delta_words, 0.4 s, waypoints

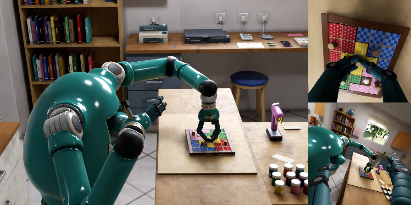R -53 569 1212, 9 7 99, 91 -42 -5, 126, tips 0 -75 146, 12 74 147, -12 74 147. L 220 920 1676, 5 100 2, -99 5 -13, 5, tips 0 12 145, 12 -8 146, -12 -11 147. Base. Camera 965, -1 41 91, 100 2 0

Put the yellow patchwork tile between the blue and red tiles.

R right 0 L left 1 up 15 away 1 open 40t500523500i500475500m500477500 B500500500
